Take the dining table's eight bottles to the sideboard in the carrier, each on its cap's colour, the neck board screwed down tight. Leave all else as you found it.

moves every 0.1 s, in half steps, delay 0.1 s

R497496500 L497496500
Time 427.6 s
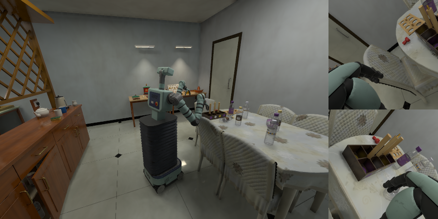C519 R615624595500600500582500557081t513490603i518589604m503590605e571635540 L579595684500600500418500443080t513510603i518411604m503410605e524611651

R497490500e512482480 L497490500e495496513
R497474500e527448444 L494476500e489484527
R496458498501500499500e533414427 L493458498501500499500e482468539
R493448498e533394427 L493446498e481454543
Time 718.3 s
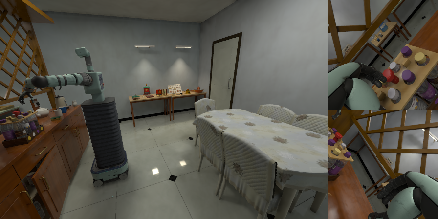C519 R160548632481596478435471429026t513520605i517558605m503559605e219533719 L184562519501600500597499525060t513497605i520424605m505424605e268515481

hold
hold
hold
hold
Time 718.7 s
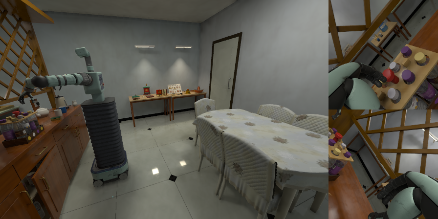C519 R160548632481596478435471429026t513520605i517558605m503559605e219533719 L184562519501600500597499525060t513497605i520424605m505424605e268515481

done
